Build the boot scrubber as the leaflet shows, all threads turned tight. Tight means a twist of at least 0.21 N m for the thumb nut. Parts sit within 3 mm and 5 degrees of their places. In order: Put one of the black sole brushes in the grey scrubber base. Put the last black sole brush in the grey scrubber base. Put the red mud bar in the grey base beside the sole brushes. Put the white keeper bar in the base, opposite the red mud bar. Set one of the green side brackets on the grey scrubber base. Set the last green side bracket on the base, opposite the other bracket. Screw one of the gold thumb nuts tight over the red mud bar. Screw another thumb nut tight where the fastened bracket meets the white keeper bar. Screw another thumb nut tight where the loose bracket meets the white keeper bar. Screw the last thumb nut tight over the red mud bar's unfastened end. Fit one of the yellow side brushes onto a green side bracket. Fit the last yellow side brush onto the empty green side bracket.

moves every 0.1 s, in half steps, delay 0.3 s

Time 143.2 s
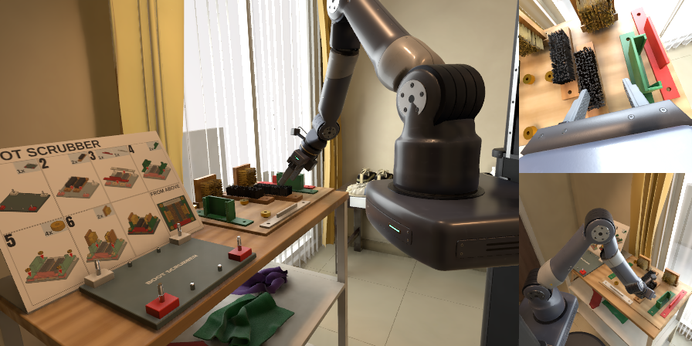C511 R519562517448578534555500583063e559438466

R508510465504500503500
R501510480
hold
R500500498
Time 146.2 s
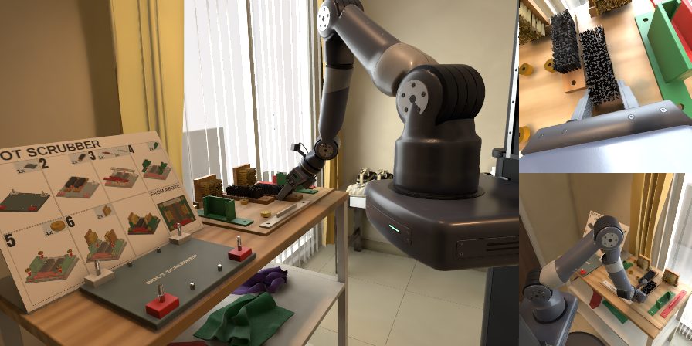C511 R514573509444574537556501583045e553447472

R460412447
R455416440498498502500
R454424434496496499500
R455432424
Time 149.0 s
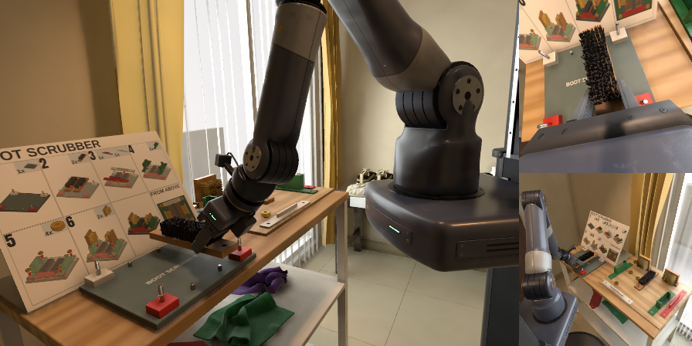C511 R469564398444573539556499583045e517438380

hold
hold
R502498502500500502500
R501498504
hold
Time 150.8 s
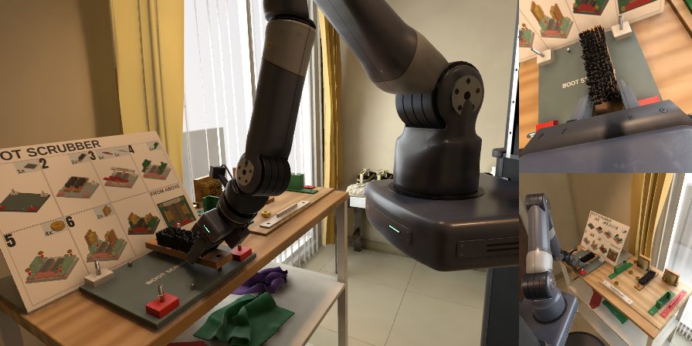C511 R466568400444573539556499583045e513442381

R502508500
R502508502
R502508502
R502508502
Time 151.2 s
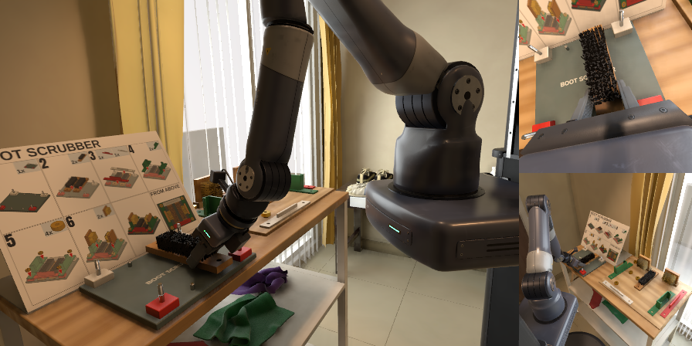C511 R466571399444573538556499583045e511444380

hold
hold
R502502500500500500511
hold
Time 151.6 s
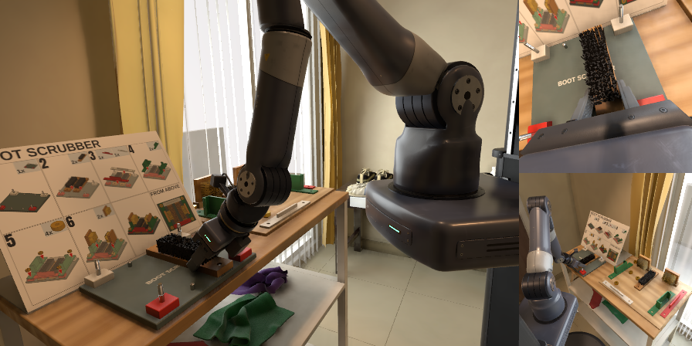C511 R466572399444573538556499583045e510446380

hold
hold
hold
hold
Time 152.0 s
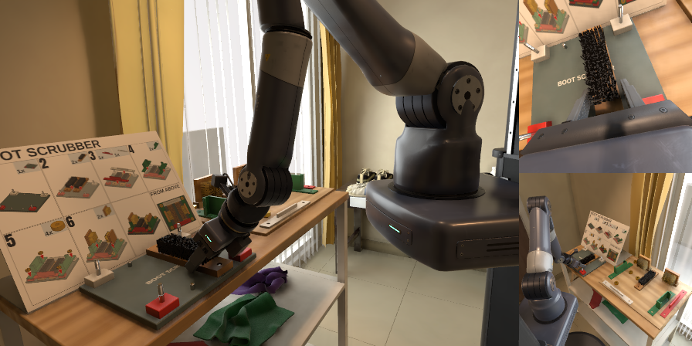C511 R466572399443573538556499583056e510446380

R509492495
R520478491
R532456487500498500500
R542438490498498502500
R537430524498500500500
R527432563
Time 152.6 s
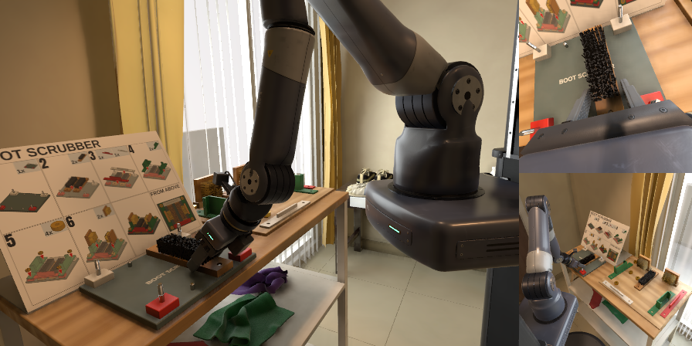C511 R468570398444573538556499583056e512444379

R517440588500502498500
R510448593501502496503
R505452598501502496500
R506458602501502496500
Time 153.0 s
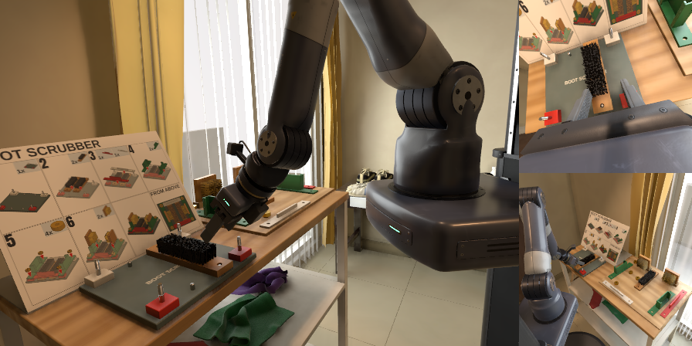C511 R475556403443574537555500583056e523430385

R506462602501504494500
R504466604499504492500
R504472602497502491500
R504476602495502491500
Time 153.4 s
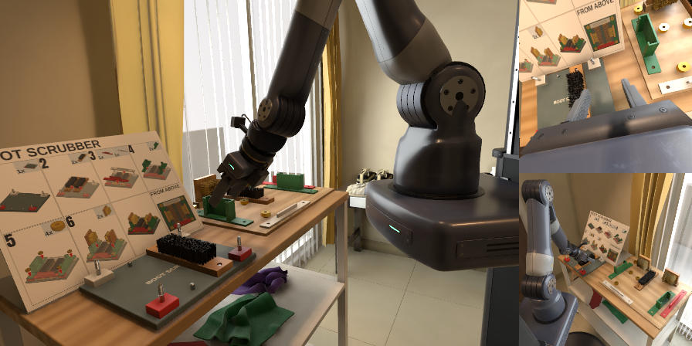C511 R477545426447576538556498583059e536420405

R504480604495500493500
R504486606496498497500
R508498606496496499500
R511510601496496499503
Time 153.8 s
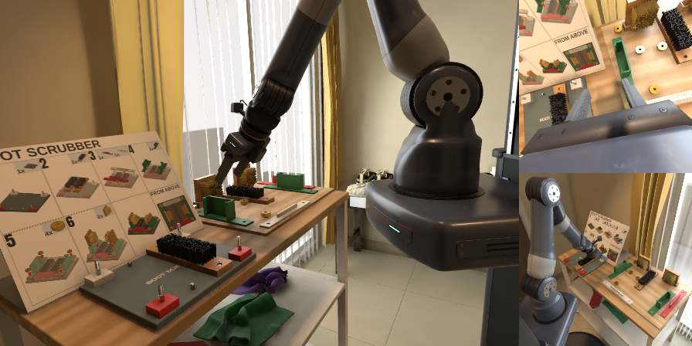C511 R478540445452580537558497582059e542418413

R515520599498498500500
R517530600498498502500
R519540596
R520546592501498504500
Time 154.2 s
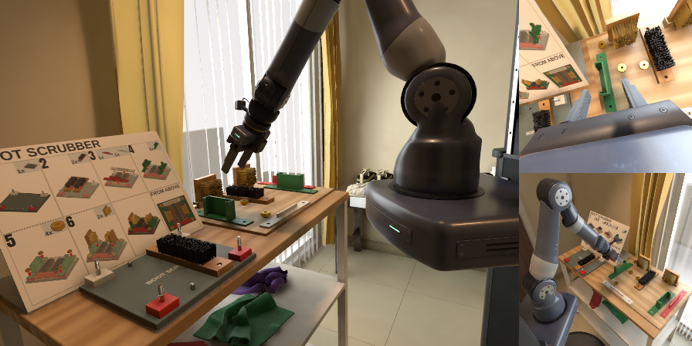C511 R480540471452581532555500583062e543421429

R522550591503500505500
R523552587505500505500
R522552578505500505500
R520546568506502503500
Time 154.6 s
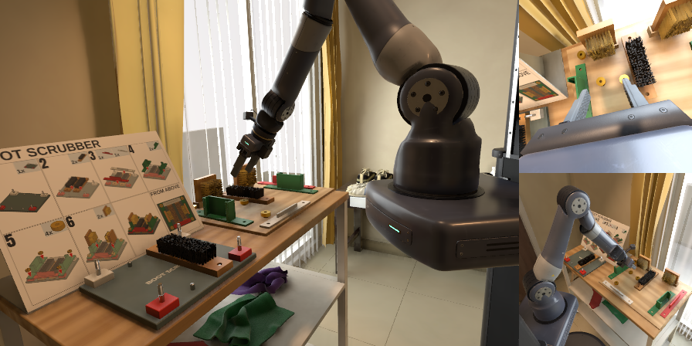C511 R484549489450581530554502584062e541427442

R515534549506502503500
R510522530
R506508513502502500500
R501500504
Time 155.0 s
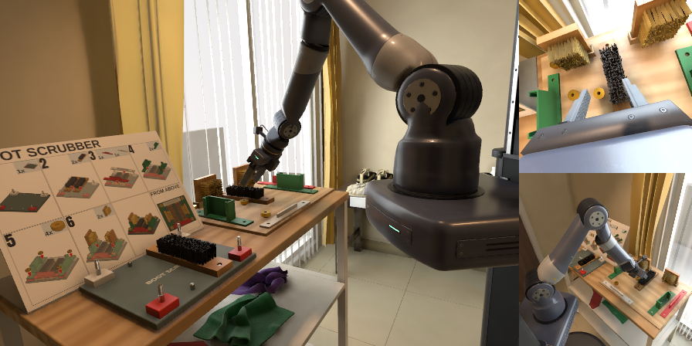C511 R488560506448579533555501584062e540438456

hold
hold
hold
hold
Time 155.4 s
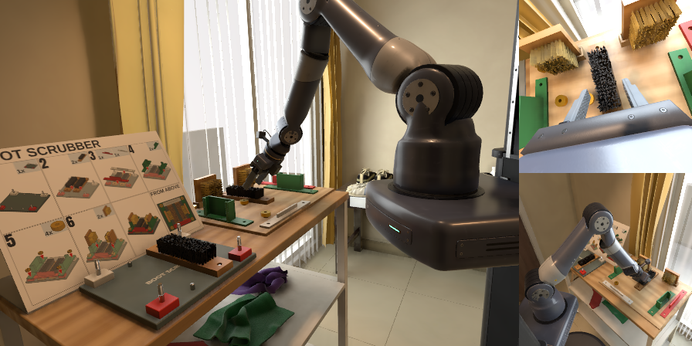C511 R489563510448578535556500583062e540441460

R501500496
R501500494
R501498496
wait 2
R493510503
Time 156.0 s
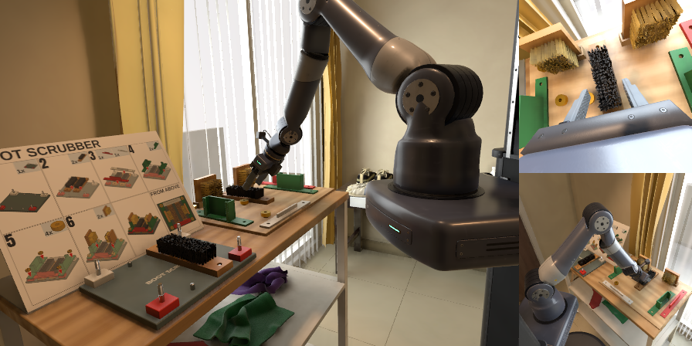C511 R489563510448578535556500583062e540441460

R484524510
R475538514
R471542518
R473538516
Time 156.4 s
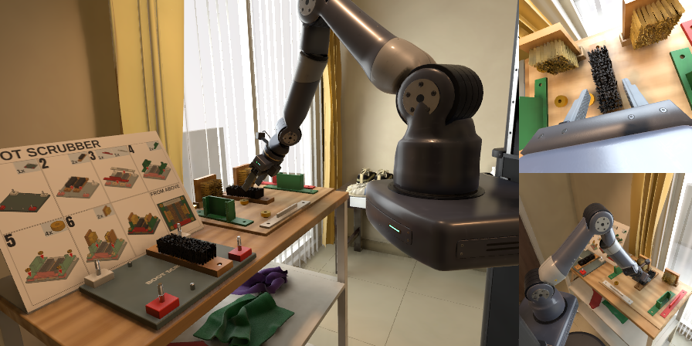C511 R488565510448578535556500583062e540442460

R482526513
R491512507502500500500
hold
hold
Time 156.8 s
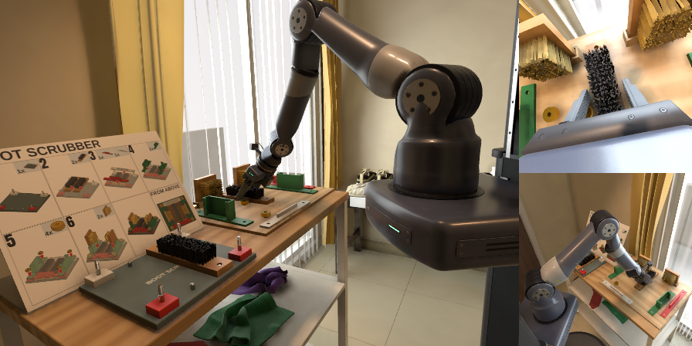C511 R482573514448578535556500583062e535450464

R500500498500500500460
R500500498500500500460
R502500500500500500460
R502500500500500498460
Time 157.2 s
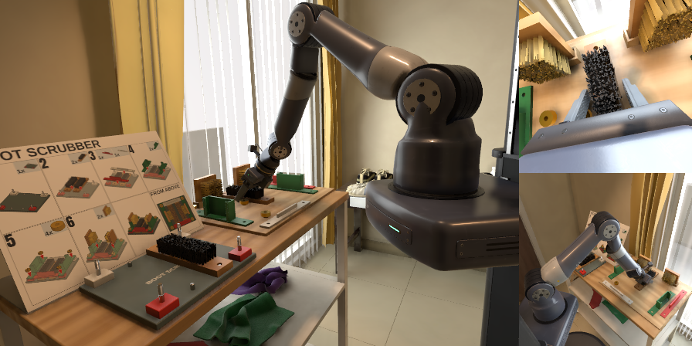C511 R482574514448577535556500583062e534452465

R502500500500500498490
R500500500500500500490
R500500500500500500490
hold
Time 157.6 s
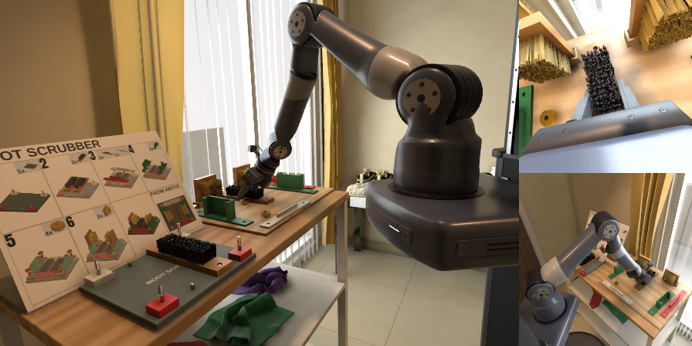C511 R482574514448578535555500583045e534452465

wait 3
R502484498
R502462500
R500430500504502501500
R500408498506502503500
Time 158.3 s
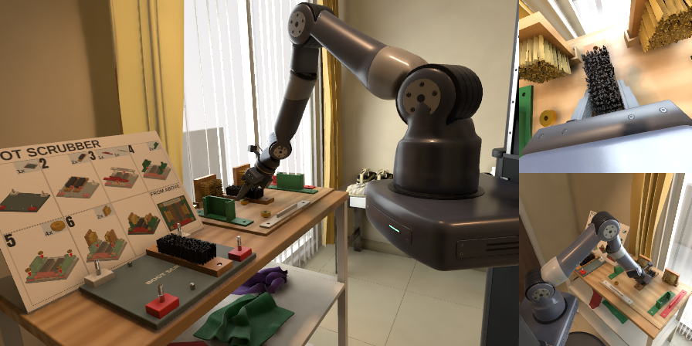C511 R482574514447577535555500583045e534452465

R499394492505502505500
R499396484505502507500
R494406459503500505500
R492422432
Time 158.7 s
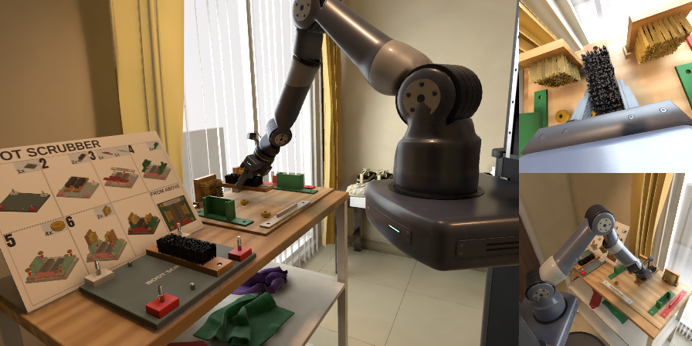C511 R482561515447576537556498583045e537443459

R490454409496498497500
R488478397493498495500
R485492390493498493500
R481500390493498493500
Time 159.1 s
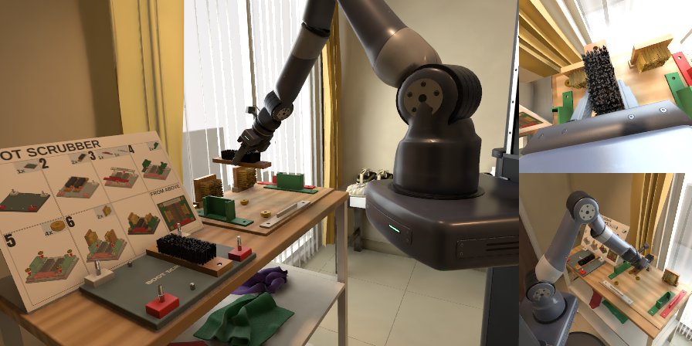C511 R481541506445574540557498582045e544428446

R478504391495500495500
R478506395497500495500
R477504403499500496500
R478506409498500498500
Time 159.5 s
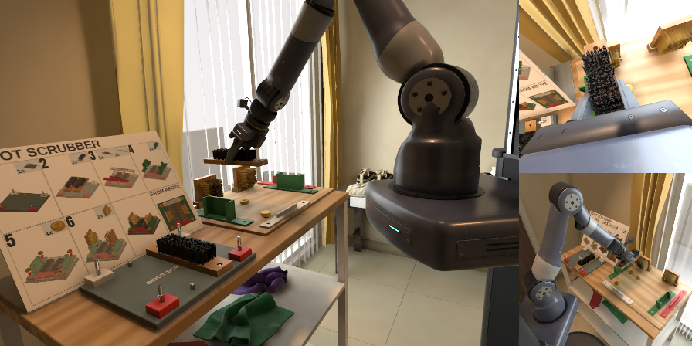C511 R477538480449578535556499583045e542421430

R476506407
R475504403
R471504398502500502500
R470506396503500505500
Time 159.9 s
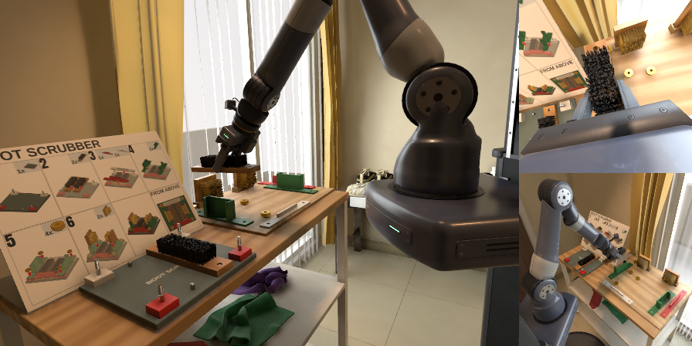C511 R472539462451580535556498583045e540420422

R470508396
R468510394501498504500
R469512398499498504500
R466516395499498504500
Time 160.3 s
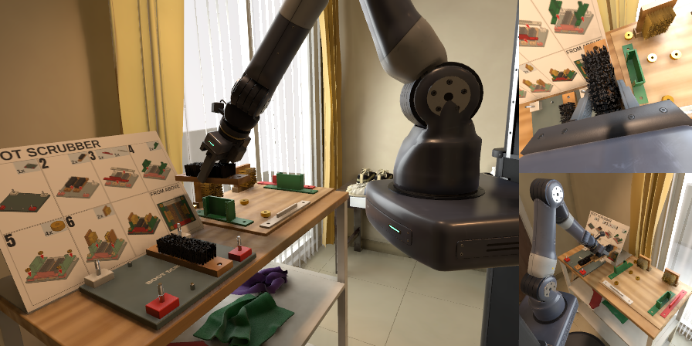C511 R466540441450579536556498582045e536421411

R467522402
R466528404500500502500
R466536406500500502500
R465548412500498502500
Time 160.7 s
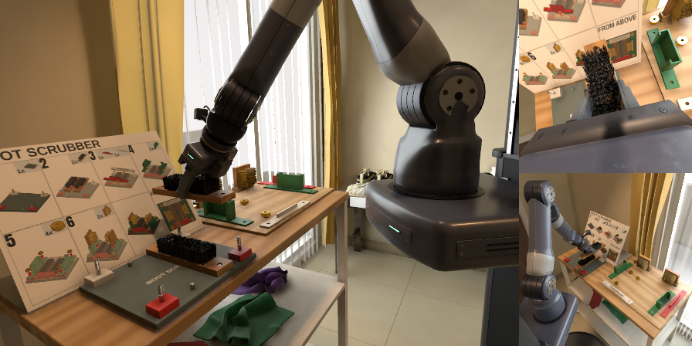C511 R458543418448577536556499583045e529424399

R467560426
R470572445
R477568464500500500500
R485548479
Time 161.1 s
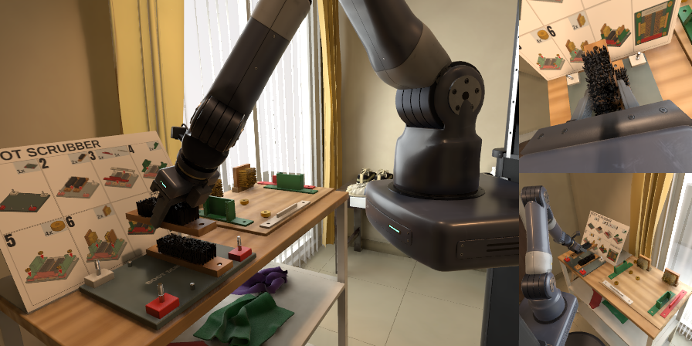C511 R451551398447576537556499583045e521432386

R493524491498500500500
R498508498
hold
hold
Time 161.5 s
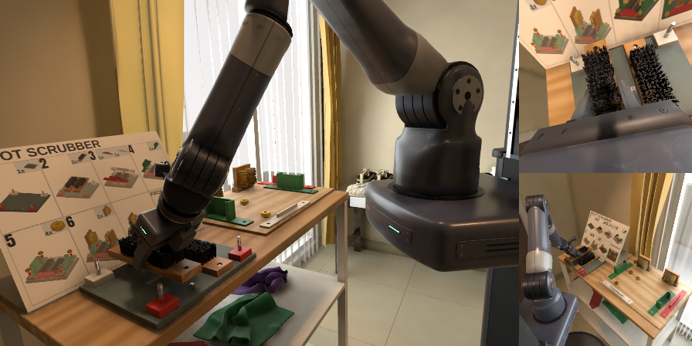C511 R445566388447576537556499583045e511445378

hold
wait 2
R503496505
hold
hold
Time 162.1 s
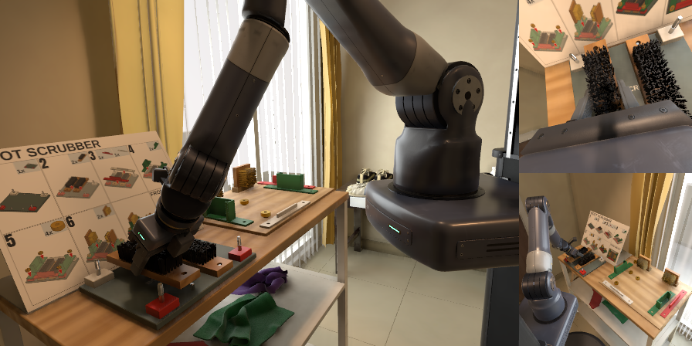C511 R445567388447577536556499583045e511446378

hold
R507502507
R510504512
R510504514
R508504511
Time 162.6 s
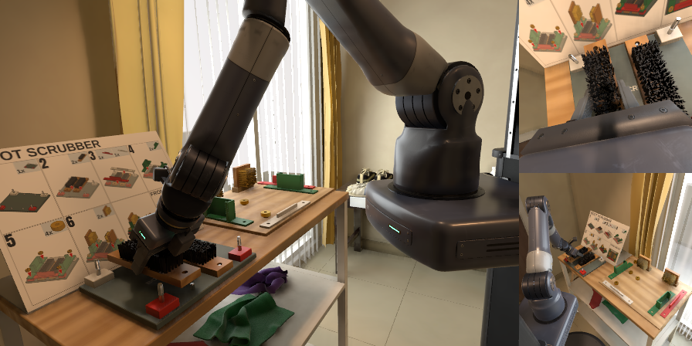C511 R445566389447577536556499583045e511445379

R507504507500500498500
R504504503
R502506500
R502508500
